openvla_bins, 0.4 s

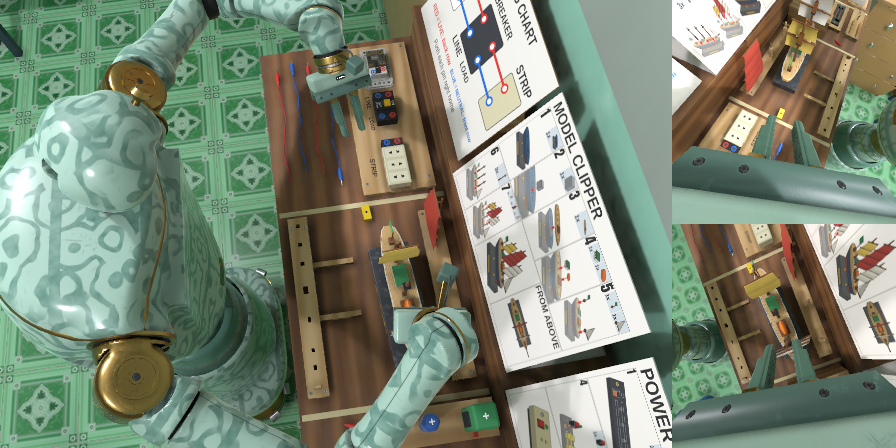R 146 150 961, 3 -3 100, 100 1 -3, 24. L 32 -192 1137, 28 84 46, -92 37 -11, 24. Base. Camera 1225, -3 -37 -93

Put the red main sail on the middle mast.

130 122 114 130 148 174 55 128 128 128 128 128 128 55 128 128 128
